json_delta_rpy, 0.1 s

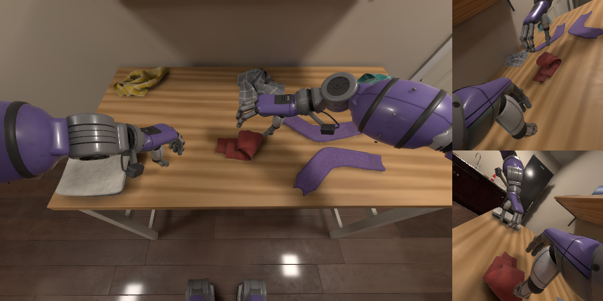R 500 -80 889, 7 36 -93, 19 91 37, 71, tips 15 4 125, 21 89 126, 4 90 125, -13 90 122. L 420 150 862, 1 -1 -100, -82 57 -1, 32, tips 15 -23 124, 21 -70 125, 4 -70 125, -13 -70 121. Base. Head 0 57. Camera 154 0 1307, 54 0 -84, 0 -100 0

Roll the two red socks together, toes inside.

{"right": {"position": {"x": 0.4, "y": -0.2, "z": -6.1}, "rotation": {"roll": -0.7, "pitch": 0.2, "yaw": -0.5}, "grip": 0.79, "thumb": {"thumb_x": 0.1, "thumb_y": -1.1, "thumb_z": 0.0}, "index": {"index_x": 0.0, "index_y": 1.4, "index_z": 0.0}, "middle": {"middle_x": 0.0, "middle_y": 1.4, "middle_z": 0.0}, "ring": {"ring_x": 0.0, "ring_y": 1.8, "ring_z": 0.0}}}
